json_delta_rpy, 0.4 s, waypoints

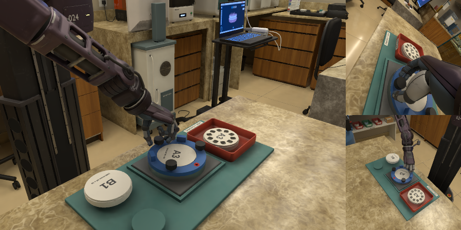R 442 -154 64, -1 -1 -100, 69 72 -1, 32, tips 12 17 104, 20 62 105, 5 62 105, -8 34 55, -18 33 50. Base. Camera 699 -678 427, -34 82 -45, 92 39 0

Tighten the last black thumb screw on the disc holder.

{"arm": {"position": {"x": 0.3, "y": -0.2, "z": -0.4}, "rotation": {"roll": 0.1, "pitch": 0.0, "yaw": -0.3}, "grip": 0.26, "thumb": {"thumb_x": 0.0, "thumb_y": 5.0, "thumb_z": 0.0}, "index": {"index_x": 0.0, "index_y": -5.3, "index_z": 0.1}, "middle": {"middle_x": 0.0, "middle_y": -4.0, "middle_z": 0.0}, "ring": {"ring_x": 0.0, "ring_y": 0.0, "ring_z": 0.1}, "little": {"little_x": 0.3, "little_y": 0.1, "little_z": -0.5}}}
